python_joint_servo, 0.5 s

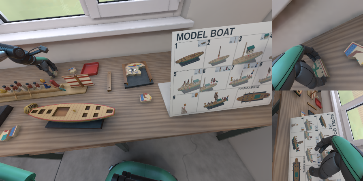R joints 73 114 -28 121 136 -68 -59, 422 -338 246, 33 -11 -94, 34 94 2, 49, tips 15 15 124, 24 78 125, 6 79 125, -10 41 66, -22 39 59. L joints 118 82 -106 71 76 -51 30, 578 645 19, 0 0 -100, -83 -56 0, 51, tips 15 -14 124, 24 -80 125, 6 -80 125, -9 -40 62, -21 -39 56. Torso joints 108. Base. Camera 225 17 367, 62 16 -77, 18 -98 -6
right.servo_j([1.279, 1.985, -0.493, 2.107, 2.380, -1.194, -1.031])
right.gripper.move(0.049)
right.move_thumb(0.015, 0.015, 0.124)
right.move_index(0.024, 0.078, 0.125)
right.move_middle(0.006, 0.079, 0.125)
right.move_ring(-0.010, 0.041, 0.066)
right.move_little(-0.022, 0.039, 0.059)
left.servo_j([2.051, 1.436, -1.842, 1.247, 1.321, -0.882, 0.525])
left.gripper.move(0.051)
left.move_thumb(0.015, -0.014, 0.124)
left.move_index(0.024, -0.080, 0.125)
left.move_middle(0.006, -0.080, 0.125)
left.move_ring(-0.009, -0.040, 0.062)
left.move_little(-0.021, -0.039, 0.056)
torso.move(0.108)
base.move(0.000, 0.000, 0.000)

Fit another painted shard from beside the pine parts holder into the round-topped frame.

right.servo_j([1.280, 1.986, -0.494, 2.107, 2.380, -1.194, -1.032])
right.move_little(-0.021, 0.040, 0.059)
left.servo_j([2.059, 1.437, -1.832, 1.248, 1.320, -0.898, 0.519])
left.gripper.move(0.035)
left.move_thumb(0.015, -0.025, 0.123)
left.move_index(0.023, -0.073, 0.125)
left.move_middle(0.007, -0.072, 0.124)
left.move_ring(-0.009, -0.041, 0.057)
left.move_little(-0.021, -0.040, 0.052)
